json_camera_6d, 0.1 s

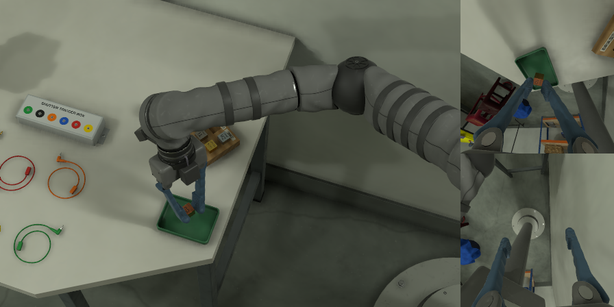R 429 -178 1336, 0 47 88, 25 -85 45, 124. L -79 111 1501, 11 70 70, 79 -49 36, 19. Camera 1433, 0 -47 -88
{"right": {"position": [0.429, -0.178, 1.336], "rotation": [-0.967, -0.222, 0.122, 0.253, -0.854, 0.455], "gripper": 0.124}, "left": {"position": [-0.079, 0.111, 1.501], "rotation": [-0.598, -0.518, 0.612, 0.793, -0.491, 0.359], "gripper": 0.019}}

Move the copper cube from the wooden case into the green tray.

{"right": {"position": [0.429, -0.178, 1.336], "rotation": [-0.967, -0.222, 0.122, 0.253, -0.854, 0.454], "gripper": 0.124}, "left": {"position": [-0.079, 0.114, 1.506], "rotation": [-0.598, -0.518, 0.611, 0.793, -0.492, 0.359], "gripper": 0.015}}
